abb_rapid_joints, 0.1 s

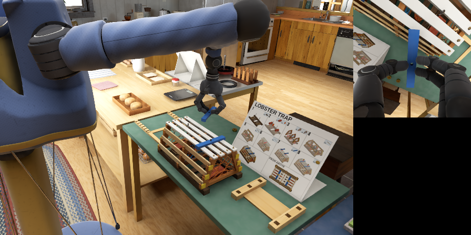R joints 104 26 -112 108 -70 6 41, 725 -70 989, 0 2 -100, -63 77 2, 14, tips 0 -20 159, 15 17 160, -15 17 160. Torso joints 773. Camera 96 -1127 1575, 35 82 -45, 92 -39 1
MoveAbsJ [103.7,26.1,-112.4,107.7,-70.0,6.3,41.1], vmax, fine, tool0;
g_MoveTo 14.3;
Set_thumb [0.0,-19.6,159.3];
Set_index [15.2,17.2,160.5];
Set_middle [-15.2,17.2,160.2];
Set_torso [773.4];

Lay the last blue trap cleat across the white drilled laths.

MoveAbsJ [104.5,29.2,-110.6,115.7,-71.5,5.8,62.4], vmax, fine, tool0;
g_MoveTo 0.0;
Set_thumb [0.0,-12.8,155.9];
Set_index [15.2,11.3,157.9];
Set_middle [-15.2,12.3,157.9];
Set_torso [774.2];
